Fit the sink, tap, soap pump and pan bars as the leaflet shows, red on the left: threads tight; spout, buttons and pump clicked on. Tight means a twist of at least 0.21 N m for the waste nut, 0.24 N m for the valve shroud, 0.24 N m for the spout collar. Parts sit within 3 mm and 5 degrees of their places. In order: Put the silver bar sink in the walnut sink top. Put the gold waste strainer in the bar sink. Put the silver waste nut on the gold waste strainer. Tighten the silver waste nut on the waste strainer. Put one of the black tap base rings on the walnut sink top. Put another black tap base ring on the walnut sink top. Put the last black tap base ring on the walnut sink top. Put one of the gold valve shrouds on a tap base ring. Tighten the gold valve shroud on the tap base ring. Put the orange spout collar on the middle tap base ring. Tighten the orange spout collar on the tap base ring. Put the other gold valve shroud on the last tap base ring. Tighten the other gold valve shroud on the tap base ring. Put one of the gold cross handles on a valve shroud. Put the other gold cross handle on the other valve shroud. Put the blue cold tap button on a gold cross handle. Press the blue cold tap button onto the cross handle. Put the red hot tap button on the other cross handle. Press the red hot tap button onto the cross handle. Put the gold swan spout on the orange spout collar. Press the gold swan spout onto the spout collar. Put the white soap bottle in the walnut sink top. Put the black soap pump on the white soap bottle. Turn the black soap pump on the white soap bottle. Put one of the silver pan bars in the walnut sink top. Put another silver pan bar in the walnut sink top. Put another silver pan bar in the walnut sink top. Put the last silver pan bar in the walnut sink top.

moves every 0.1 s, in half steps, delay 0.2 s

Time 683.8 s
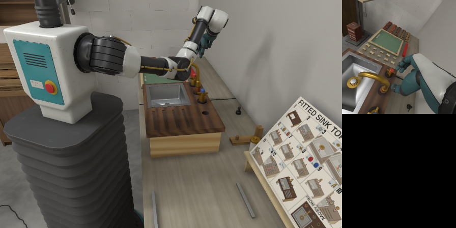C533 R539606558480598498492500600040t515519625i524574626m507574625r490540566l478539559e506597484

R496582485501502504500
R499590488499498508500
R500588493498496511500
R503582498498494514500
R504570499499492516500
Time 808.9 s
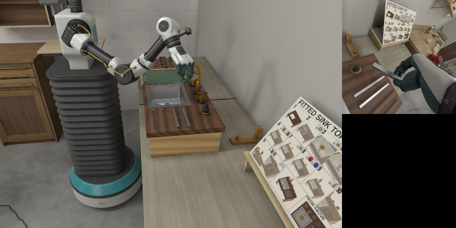C533 R513610480501600500559499419007t515534624i523556626m507556625r490543556l478542551e448619522

B494486474
B496493485
hold
hold
hold
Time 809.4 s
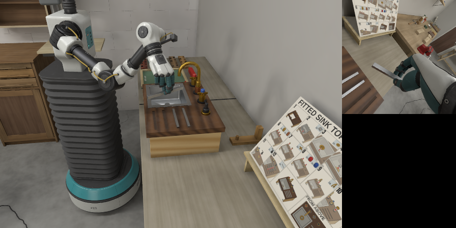C533 R496610458501600500550499414007t515534624i523556626m507556625r490543556l478542551e434619504

hold
hold
hold
hold
hold
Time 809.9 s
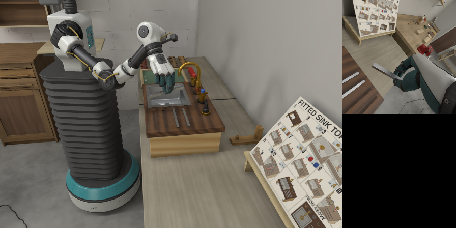C533 R497610459501600499550499414007t515534624i523556626m507556625r490543556l478542551e433619503

hold
hold
hold
R497510512500486500500
R497530525500472500500
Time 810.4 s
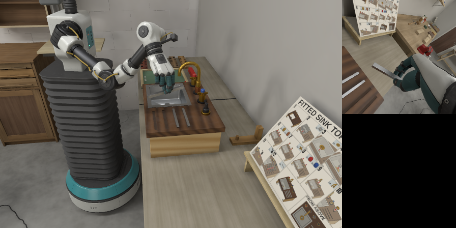C533 R497610459501600499550499414007t515534624i523556626m507556625r490543556l478542551e433619504

R496552541500454500500
R496566551499442498500
R493576558499432498500
R494582562499428498500
R494582562500428500500
